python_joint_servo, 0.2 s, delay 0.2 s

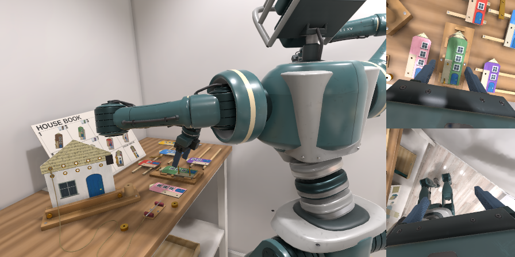R joints -4 128 41 134 -40 85 -122, 250 -220 311, 0 0 -100, 0 -100 0, 110. L joints 81 63 -95 137 -122 95 -61, 362 272 79, 28 28 -92, 70 -72 -1, 71. Torso joints 378. Base. Camera -427 482 438, 91 -31 -27, -34 -94 -5
right.servo_j([-0.065, 2.227, 0.717, 2.346, -0.696, 1.479, -2.136])
right.gripper.move(0.110)
left.servo_j([1.414, 1.102, -1.661, 2.388, -2.138, 1.665, -1.071])
left.gripper.move(0.071)
torso.move(0.378)
base.move(0.000, 0.000, 0.000)

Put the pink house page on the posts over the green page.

left.servo_j([1.385, 1.410, -1.632, 2.402, -1.919, 1.469, -1.368])
